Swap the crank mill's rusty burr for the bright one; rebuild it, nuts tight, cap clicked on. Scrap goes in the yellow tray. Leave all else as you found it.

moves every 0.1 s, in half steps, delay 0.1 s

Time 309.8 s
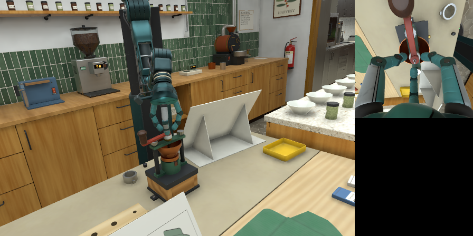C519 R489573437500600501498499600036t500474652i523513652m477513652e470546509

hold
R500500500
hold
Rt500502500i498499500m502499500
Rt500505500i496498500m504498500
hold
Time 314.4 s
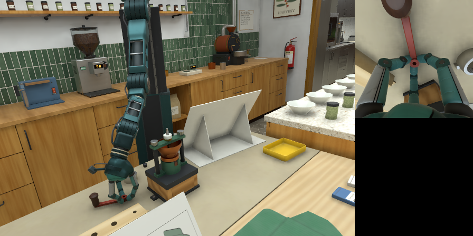C519 R445628422500600500548500588016t500485652i515509652m486508652e458541496

Rt500498500i501501500m499501500
R500498500t500498499i501501499m499501499
R500496500t500498499i502501499m498501499
R500492500t500491500i508504500m493504500
R500488502t500489501i508505501m491505501
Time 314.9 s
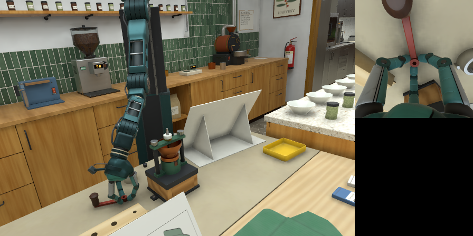C519 R445628421500600500548500588025t500480652i519511652m482510651e458541496

R500480502
R502470500
R504442500500496500500
R504416504500490500500
R511398511500486500500
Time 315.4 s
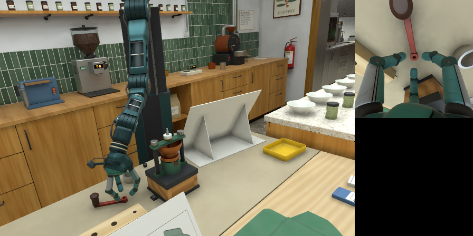C519 R446618422500600500546500589041t500471653i525515653m475514653e458544502

R520392516502482500500
R529392523502480500500
R535394526502478500500
R544400531502478500500
R552404534502478500500
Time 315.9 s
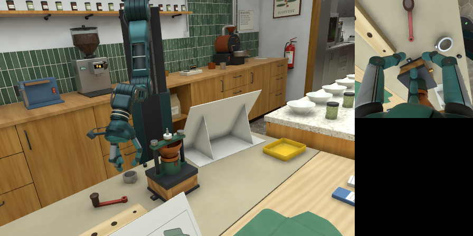C519 R454589428500600499529501596041t500471653i525515653m475514653e460547509

R560410538502476500500
R569414539502476500500
R578422536502478500500
R588432529502480500500
R594450516502482500500
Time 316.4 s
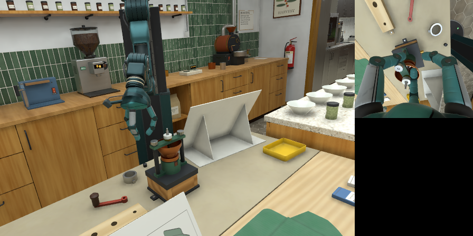C519 R469569436499600499512501599041t500471653i525515653m475514653e465547509

R595470506502484498500
R578496497502488498500
R554518494502492500500
R526536495
R508544497
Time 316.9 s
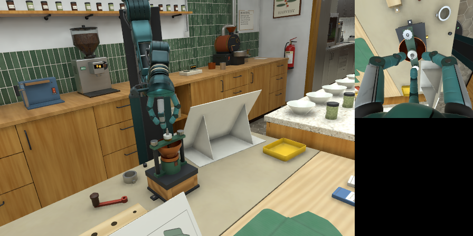C519 R489567437499600500500500600041t500471653i525515653m475514653e471545507

R500544500
R500538500
R500528500
R500520500
R500512500
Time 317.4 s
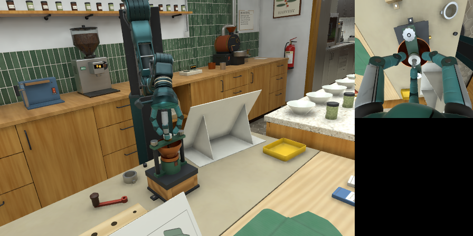C519 R489576437499600500500500600041t500471653i525515653m475514653e469547511

hold
hold
hold
Rt500505500i495497500m505497500
hold
Rt500505500i495497500
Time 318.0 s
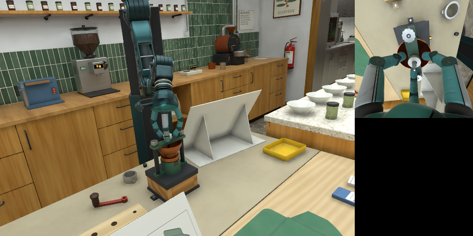C519 R489577437500600500500500600034t500475653i522513653m478513653e469547511

Rt500505500i495497500m505497500
Rt500505500i495497500m505497500
Rt500505500i495497500m505497500
Rt500502499i496498498m503498498
Rt500506497i491495495m508495495
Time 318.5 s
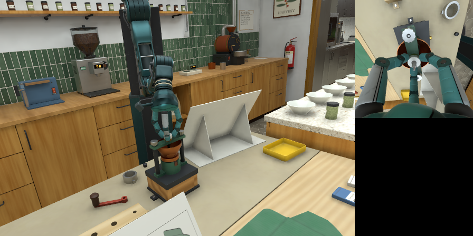C519 R489577437500600500500500600026t500479653i519511653m481511653e469547511

Rt500510495i486492492m513492492
Rt500511495i485492492m514492492
R500492500m514492493
R500476502
R500456500
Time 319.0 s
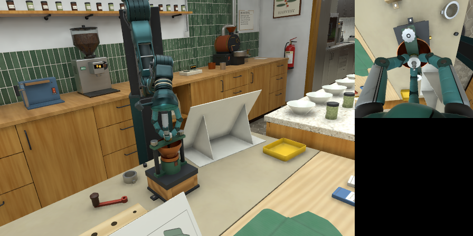C519 R489574437500600500500500600024t500480652i518510652m482510652e469547510

R500442500
R492444501
R478460504500504500500
R457486509500510500500
R435512513500514500500
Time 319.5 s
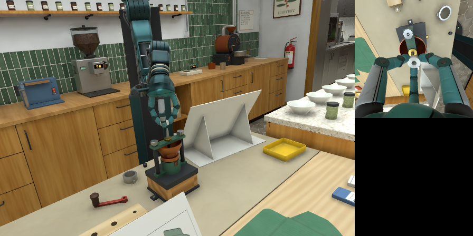C519 R485564438500600499503501600024t500480652i518510652m482510652e469546507

R419534515502520500500
R411550514500524500500
R411560510500528500500
R414568507500530500500
R416570505500530502500
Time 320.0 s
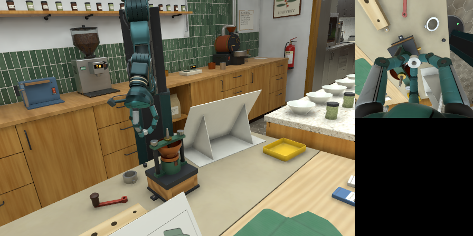C519 R461579441501600500528500596024t500480652i518510652m482510652e462549517

R418574501500532502500
R421576497500532500500
R423578494498532500500
R425578492498530502500
R426580490498530502500
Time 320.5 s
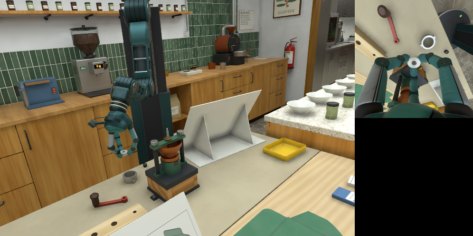C519 R440599440501600500553499585024t500480652i518510652m482510652e459550520

R432584487498528502500
R436588489498528502500
R447586490500524502500
R461584492500518500500
R479570492498512500500
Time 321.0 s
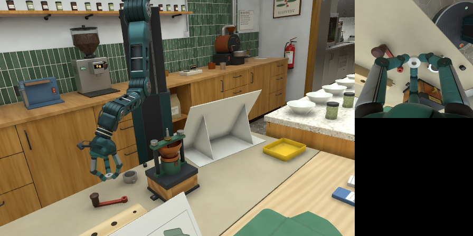C519 R427619438501600501568499573024t500480652i518510652m482510652e455548513

R492552497
R500534498498502502500
R502524500
R502514500
R500506500
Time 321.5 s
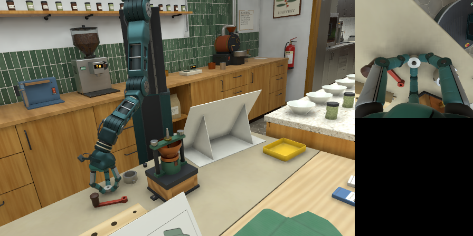C519 R427628437500600500571500571024t500480652i518510652m482510652e454547510

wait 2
R500500500
Rt500505498i493496497m507496497
R500502500t500501500i499500500m501500500
Rt500499500i501500500m499500500
R500500500t500498500i501501500m499501500
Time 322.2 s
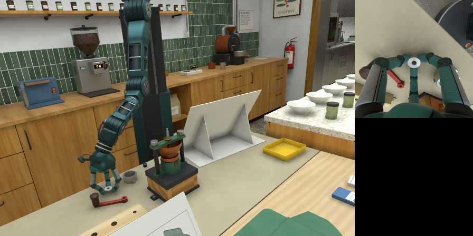C519 R426629437500600500571500571027t500479653i519511653m481511653e454547510

R500498500t500498500i502501500m499501500
Rt500497500i502501500m498501500
R500490500t500494500i505503500m495503500
R500478500
R506456501500498500500t500496500
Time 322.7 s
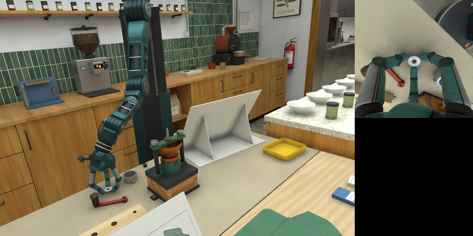C519 R426625437500600500570500571039t500472653i524514653m476514653e454547511

R519434504500492500500m498501500
R535418506500486500500
R551410508500480500500
R564410511502476500500
R572412512502474500500
